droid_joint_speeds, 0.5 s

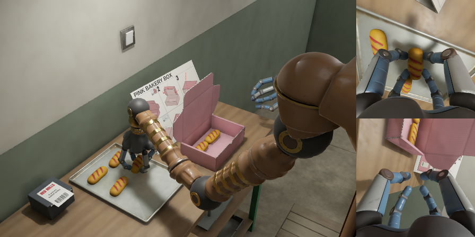R joints 84 41 -86 104 76 -57 4, 724 -299 1001, 57 60 -56, 79 -20 58, 42, tips 0 -31 179, 30 0 179, 0 30 179, -30 0 179. L joints 16 29 -13 83 5 -106 85, 753 325 888, 8 3 -100, -5 -100 -3, 55, tips 0 37 178, 38 0 178, 0 -38 178, -37 0 178. Torso joints 461. Base. Camera -320 846 1936, 68 -46 -57, -56 -83 0

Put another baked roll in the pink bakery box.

[0.00, 0.00, 0.00, 0.00, 0.00, 0.00, 0.00, 0.79, 0.000, 0.000, 0.000, 0.000, 0.000, 0.000, 0.000, 0.000, 0.000, 0.000, 0.000, 0.000, 0.03, -0.38, -0.11, 0.79, -0.30, 0.15, -0.07, 0.73, 0.000, 0.000, 0.000, 0.003, 0.000, -0.001, 0.000, 0.000, 0.000, -0.002, 0.000, 0.002, 0.000, 0.000, 0.000, 0.000]
